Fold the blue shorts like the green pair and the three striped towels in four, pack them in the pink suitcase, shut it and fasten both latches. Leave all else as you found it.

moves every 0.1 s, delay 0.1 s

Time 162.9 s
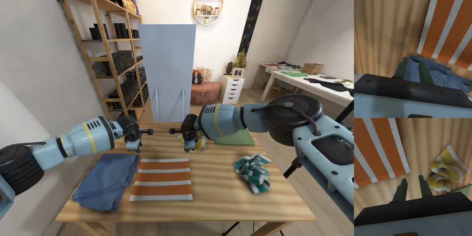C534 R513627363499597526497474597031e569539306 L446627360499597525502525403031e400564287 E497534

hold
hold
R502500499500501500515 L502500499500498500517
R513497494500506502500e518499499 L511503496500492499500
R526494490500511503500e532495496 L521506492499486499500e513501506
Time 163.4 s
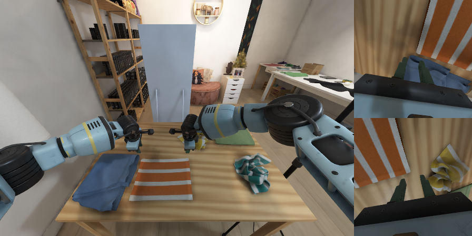C534 R514627362499597526499474597045e569539306 L447627360498597525505525403038e400564287 E497534

R534493488500514504500e536491494 L527507490499483499500
R534492488501514504500 L528504491499483499500
R533494487500514503500 L527508490498483498500
R532493487500514503500e536499489 L526506491499483498500
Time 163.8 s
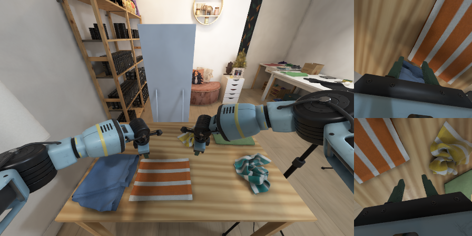C534 R530623356499596527522474594046e586534302 L459630355494597522532523408048e408566290 E497534

R533493487500515503500e537502487 L526507490499482499500
R534494487499515504500e534499486 L527507490499482499500
R533493488500514504500e530494485 L528506490499482499500
R533495487500514503500e530496484 L526507489499483499500
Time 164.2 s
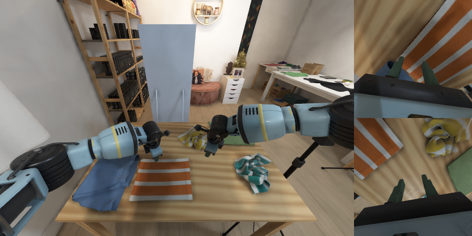C534 R544621351500596527543476587046e601533297 L471634351490598518556520419048e418569293 E497534

R532492488500514503500e533503481 L527506490499483498500
R533493488499514503500e534508479 L526507490499483498500
R534493489500514504500e531503478 L527506490499483499500
R533495488500514504500 L527507489499482499500
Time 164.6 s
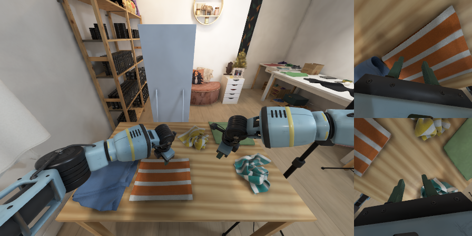C534 R559618347500596527562479576046e615535288 L482636347488598514574518436048e428572294 E497534

R533494487500515503500 L527507489499482498500
R533492488500515503500 L527505491499483498500
R533493488499514503500 L527507490498483499500
R533493488500514504500 L528507490498482499500
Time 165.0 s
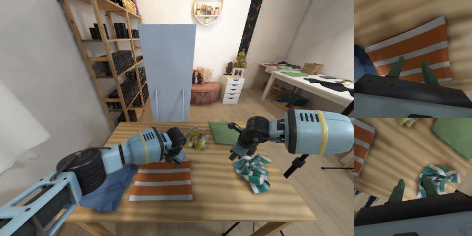C534 R573615341501596526577483561046e627535278 L494639343488599508589515457048e439575294 E497534

R533493488500514504500 L528507490499482499500
R533494488500514503500 L527506490500483499500
R532493488500514503500 L527506489499483498500
R533493488500514503500 L527506490499483498500
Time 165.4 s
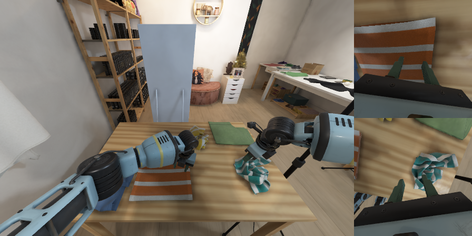C534 R588612336501596526589487543046e636538265 L506642339488599503598513482048e451577292 E497534

R533493488500515503500 L527506490499483499500
R531494489500514503500 L526506491499484499500
R519497493500508502500 L516504494499490499500
R507499497
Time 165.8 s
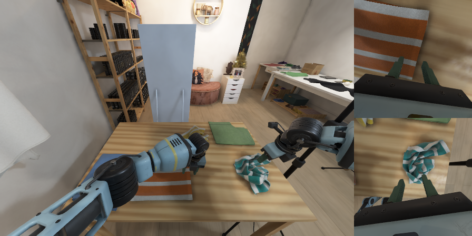C534 R600609332502596526596491526046e641541255 L516644335489599499599511503048e462578290 E497534

L500500500
hold
L500500500
hold
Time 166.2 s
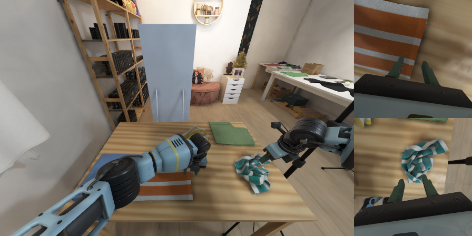C534 R600609332502596526596491526046e642541254 L516644335489599499599511503048e462578289 E497534

R500501501 L500500501
R500501501
L500500501
hold
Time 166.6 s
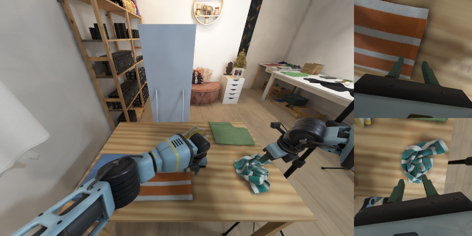C534 R600610332502596526596491526046e642541254 L516644335489599499599511503048e462578289 E497534

hold
L500508500
L499516500500500499500
L499521499
L499520500501500499500
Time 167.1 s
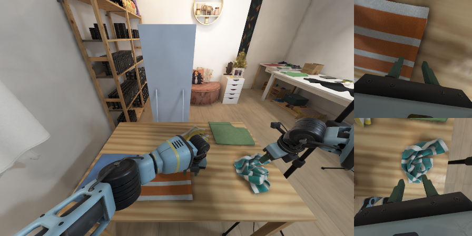C534 R600610332502596526596491526046e642541254 L516649335490600499599510503048e463580288 E497534

L500517500500500499500
L499514500
L500508500
L500503500
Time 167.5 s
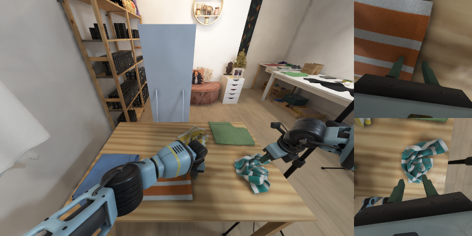C534 R600610332502596526596491526046e642541254 L515655335491600499600509503048e465582287 E497534

hold
hold
L497500500500500501486
L494500500
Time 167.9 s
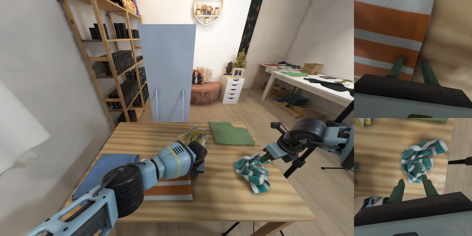C534 R600610332502596526596491526046e642541254 L515656335490600499599510503040e465582287 E497534

L495500500500500501500
hold
hold
hold
hold
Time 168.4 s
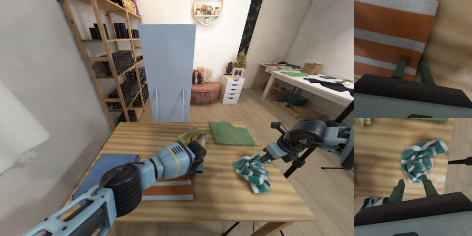C534 R600610332502596526596491526046e642541254 L514656335489599499599511503034e464582287 E497534

L496500500500500500490
L494500500500500500490
L495500500500500500490
hold
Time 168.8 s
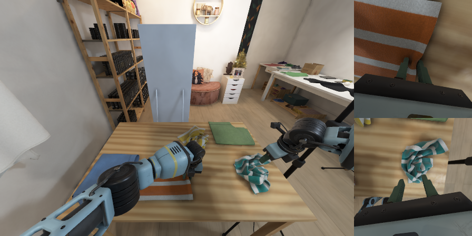C534 R600610332502596526596491526046e642541254 L512656335489599499599511503020e461582287 E497534

hold
hold
hold
L497500500500500498490
L494500500500500496490
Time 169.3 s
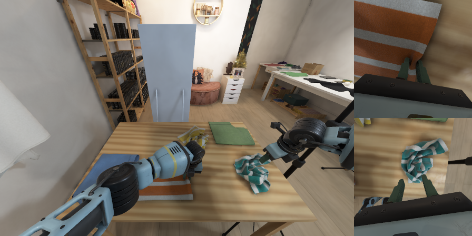C534 R600610332502596526596491526046e642541254 L512655335490600499599510503011e460583288 E497534

R500500500 L495500500500500497495
L498500500500500499495
hold
hold
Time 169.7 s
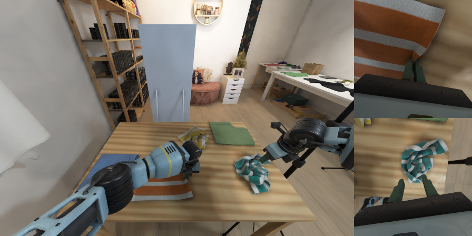C534 R600610332502596526596491526046e642541254 L510655335493600499600507503006e456583288 E497534

hold
L496487500500500500490
L492474500
L488471501500500499500
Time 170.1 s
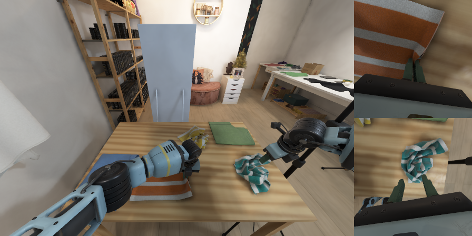C534 R600610332502596526596491526046e642541254 L509650335493600499600507503005e452582290 E497534

L486477500500500498500
L485480500500500497500
L486480500499500497500
L486479500499500497500
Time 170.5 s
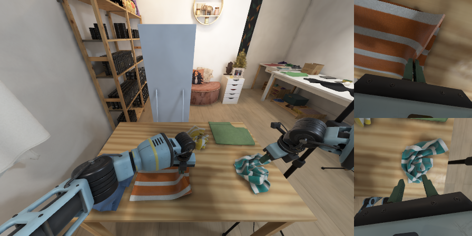C534 R600610332502596526596491526046e642541254 L503640335497600500600503503004e442579292 E497534

L485480500500500497500
L482484499500500496500
L479486500500500495500
L477488500500500495500
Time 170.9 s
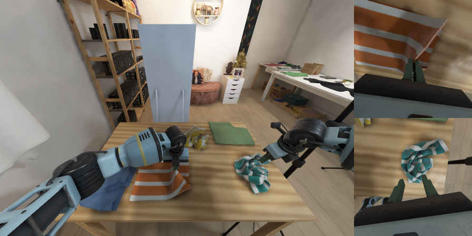C534 R600610332502596526596491526046e642541254 L495633335503600500600497503004e430578292 E497534

L476488500500500495500
L477488500499500495500
L479489500499500496500
L487493500
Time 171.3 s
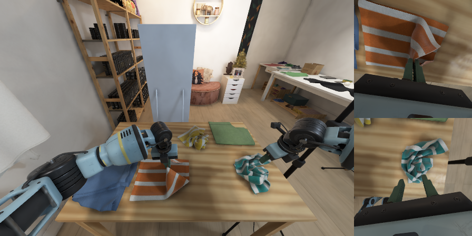C534 R600610332502596526596491526046e642541254 L487628335509600500600491503004e421577291 E497534

L495498500500500499500
hold
hold
hold
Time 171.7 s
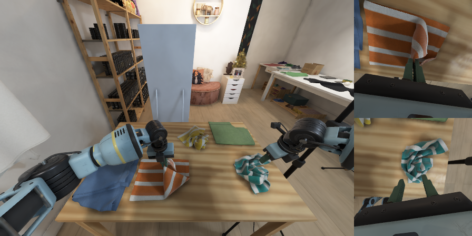C534 R600610332502596526596491526046e642541254 L484627334510600500599490503004e417577290 E497534

hold
hold
hold
hold
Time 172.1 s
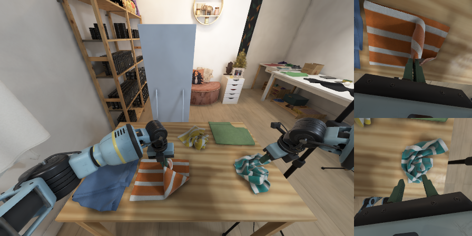C534 R600610332502596526596491526046e642541254 L484627335510600500599490503004e417577290 E497534

hold
hold
L510506500500500501500
L520512500500500503500
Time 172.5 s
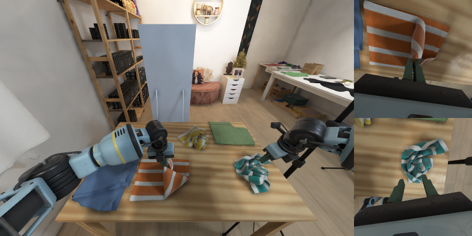C534 R600609332502596526596491526046e642541254 L486628335509600500600491503004e419577290 E497534

L524515500500500505500
L523514500500500505500
L523514500500500504500
L523515500501500504500
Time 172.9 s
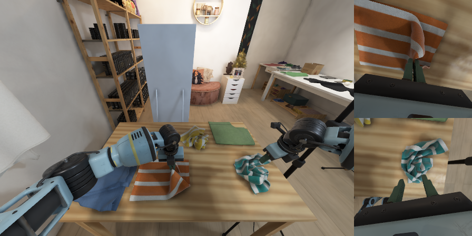C534 R600610332502596526596491526046e642541254 L494633335503600499600497503004e428578292 E497534

L520517500501500505500
L517518500500500505500
L515519500500500505500
L515519500500500505500
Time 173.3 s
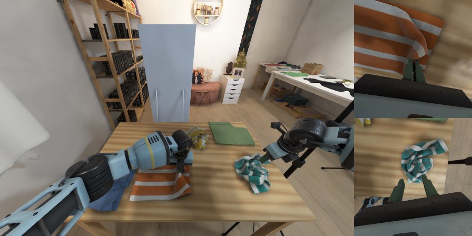C534 R600610332502596526596491526046e642541254 L503641335496600499600504503004e441579292 E497534

L515519500501500505500
L514518500501500504500
L511514500
L508510501500500501500
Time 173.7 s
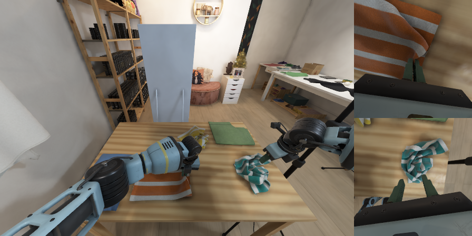C534 R600610332502596526596491526046e642541254 L509650335490599499599510503004e455581290 E497534

L506509501
L505508500
L503505500
L501501500
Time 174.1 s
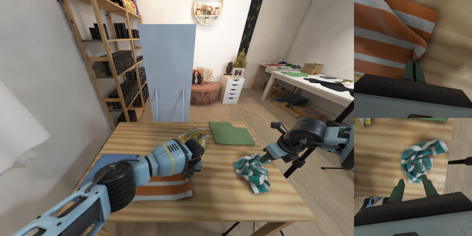C534 R600610332502596526596491526046e642541254 L511653335490599499599510503004e458581289 E497534

hold
hold
L500500500500500500540
L500500500500500500540
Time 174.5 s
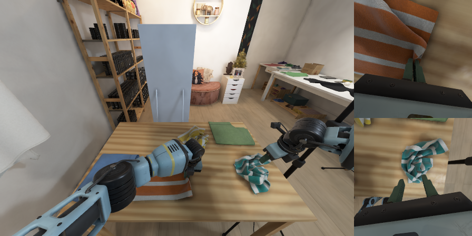C534 R600610332502596526596491526046e642541254 L511653335490599499599510503004e459581289 E497534

L500500500500500501540
L500500500500500501535
hold
L500500500
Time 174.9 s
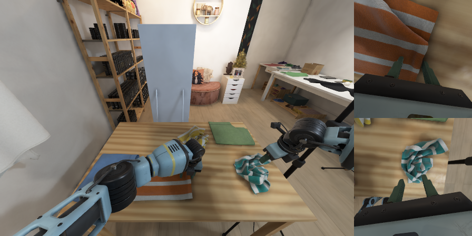C534 R600610332502596526596491526046e642541254 L511653335489599499599511503055e459581289 E497534

L501500500
L505498500
L509495500
L512494500500500501500
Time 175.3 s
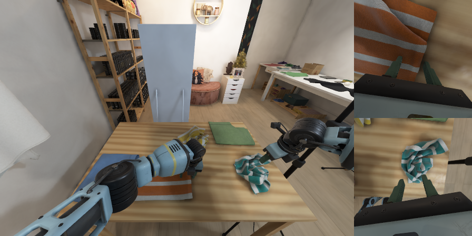C534 R600610332502596526596491526046e642541254 L514652335489599499599511503056e461581288 E497534

L511495500
L509496500
L505498501
L503499500
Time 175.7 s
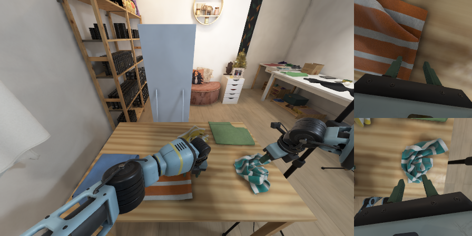C534 R600610332502596526596491526046e642541254 L517650335488599499599512503056e466579287 E497534

hold
hold
hold
L491493508502507500490
L483487516503514499500
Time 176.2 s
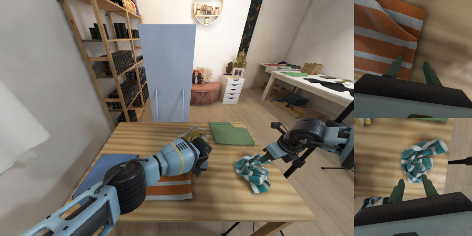C534 R600610332502596526596491526046e642541254 L517650335488599499599512503056e467579287 E497534

L478484520504517499500
L480484519504517499500
L480483520505518499500
L481484519504518498500
